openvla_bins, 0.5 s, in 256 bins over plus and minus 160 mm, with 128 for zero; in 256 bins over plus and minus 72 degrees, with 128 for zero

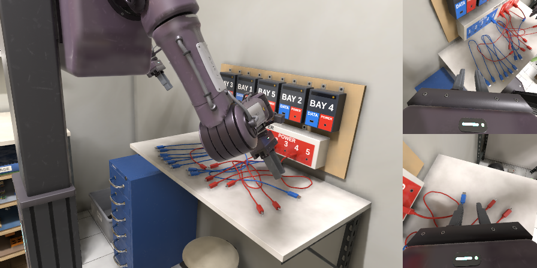R 232 115 884, 49 87 -1, -48 26 -84, 31. L -140 -203 1267, 57 80 17, -15 31 -94, 23. Base. Camera 453, 5 -95 -31

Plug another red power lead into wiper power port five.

111 153 97 125 175 144 71 128 128 128 128 128 128 53 128 128 128
